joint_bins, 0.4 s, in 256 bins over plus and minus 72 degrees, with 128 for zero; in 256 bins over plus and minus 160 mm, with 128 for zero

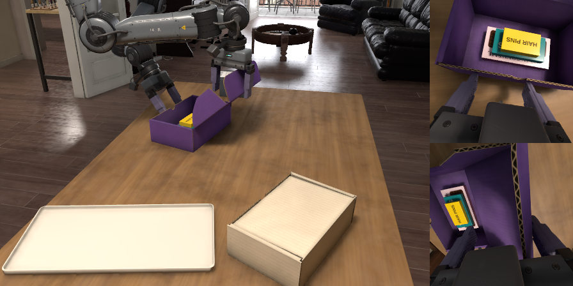R joints 9 -7 -29 90 -3 -103 -57, 420 -6 170, -4 0 -100, 100 -1 -4, 94. L joints -22 12 -70 95 65 -34 9, 184 20 57, 57 0 -82, 0 -100 0, 80. Torso joints 645. Base. Camera 902 -964 552, -43 77 -46, 87 49 -1

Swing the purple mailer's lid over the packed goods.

115 137 115 157 128 118 139 255 128 128 128 128 128 128 128 218 128 128 128 128
